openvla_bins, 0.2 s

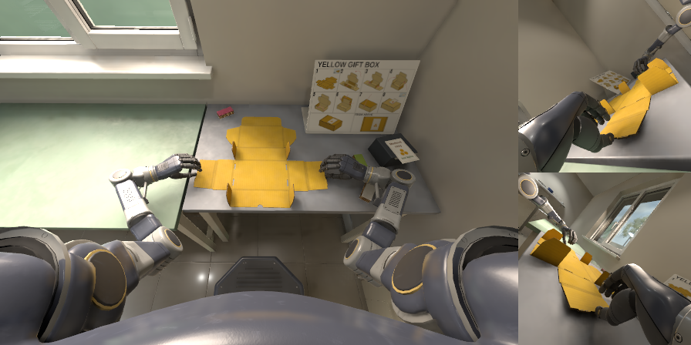R 259 -1 714, -59 13 79, -66 -64 -39, 24, tips 12 25 125, 21 64 126, 4 63 125, -12 64 122, -28 66 109. L -249 -4 720, 63 12 76, -64 63 44, 22, tips 12 -26 125, 21 -63 125, 4 -63 126, -12 -64 122, -28 -66 109. Base. Head 0 58. Camera 645, 0 -53 -85

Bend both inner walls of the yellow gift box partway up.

126 126 125 125 133 123 22 129 130 128 128 128 128 128 128 128 128 128 128 128 128 128 130 126 124 123 120 132 18 128 127 128 128 128 128 128 128 128 128 128 128 128 128 128 128 128 128 128 128
